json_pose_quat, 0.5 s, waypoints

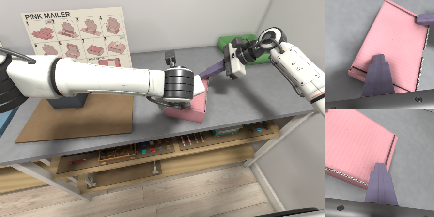R 639 -258 879, 40 56 -73, 91 -20 36, 0. L 519 -132 881, 62 -23 -75, 7 -94 34, 0. Base. Head -9 49. Camera 145 -11 1262, 65 -10 -75, -15 -99 0
{"right": {"position": [0.639, -0.258, 0.879], "rotation": [0.074, -0.683, -0.630, -0.363], "gripper": 0.000}, "left": {"position": [0.519, -0.132, 0.881], "rotation": [0.153, 0.932, 0.087, 0.316], "gripper": 0.000}, "base": [0.000, 0.000, 0.000], "head": [-0.149, 0.850]}

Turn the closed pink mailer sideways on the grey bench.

{"right": {"position": [0.650, -0.236, 0.872], "rotation": [0.074, -0.684, -0.630, -0.360]}, "left": {"position": [0.481, -0.173, 0.872], "rotation": [0.154, 0.936, 0.084, 0.304]}}
